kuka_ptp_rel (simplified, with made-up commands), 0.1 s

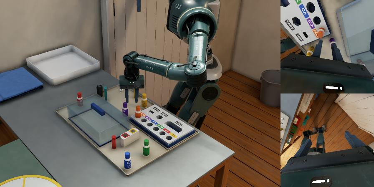R joints -7 118 27 129 123 -87 46, 306 -294 350, 0 0 -100, 0 -100 0, 110. L joints 24 75 -35 119 73 -88 130, 353 360 114, 0 -1 -100, 100 5 0, 32. Torso joints 439. Base. Camera 353 1710 985, -2 -85 -53, -100 3 0

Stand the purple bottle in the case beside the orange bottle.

R: PTP_REL {A1 -0.02, A2 0.05, A3 0.03, A4 0.01, A5 0.02, A6 0.03, A7 0.03}
L: PTP_REL {A1 1.36, A2 -2.46, A3 -0.60, A4 -1.50, A5 -1.23, A6 -1.38, A7 -0.12}
